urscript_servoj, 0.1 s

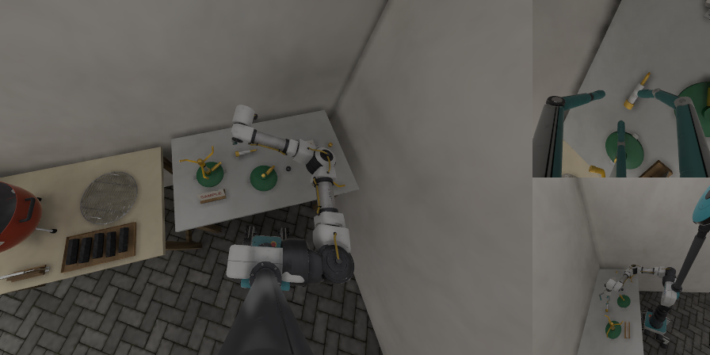R joints 83 5 -76 90 65 -90 -118, 641 174 171, 28 18 -94, -90 -29 -32, 72, tips 0 -42 200, 37 21 200, -37 21 200. Torso joints 329. Base. Camera 79 0 1029, 36 2 -93, 6 -100 0
servoj([1.4421, 0.0883, -1.3241, 1.5752, 1.1260, -1.5773, -2.0575])
rq_move(151)
set_thumb([0.000, -0.042, 0.200])
set_index([0.037, 0.021, 0.200])
set_middle([-0.037, 0.021, 0.200])
set_torso([0.329])
set_base([0.000, 0.000, 0.0000])

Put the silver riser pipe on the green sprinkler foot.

servoj([1.4167, 0.0360, -1.3367, 1.4486, 1.2026, -1.5942, -2.1230])
rq_move(183)
set_thumb([0.000, -0.029, 0.197])
set_index([0.021, 0.012, 0.196])
set_middle([-0.021, 0.012, 0.196])
